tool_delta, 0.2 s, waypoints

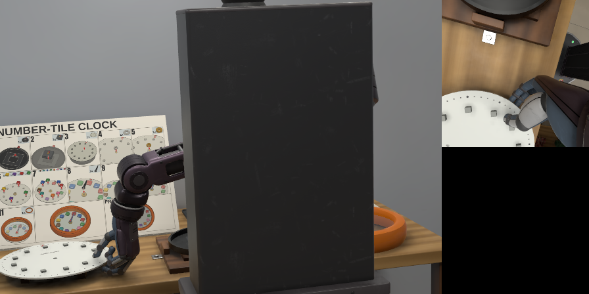R -255 466 1412, -78 58 25, 55 82 -19, 21, tips 13 23 104, 20 56 105, 5 56 105, -8 34 56, -18 33 50. Base. Camera 1276, -1 17 99, 100 4 0

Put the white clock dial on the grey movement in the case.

R501495506500500500499t500500500i500500500m500500500r500500500l500500500 B500500500
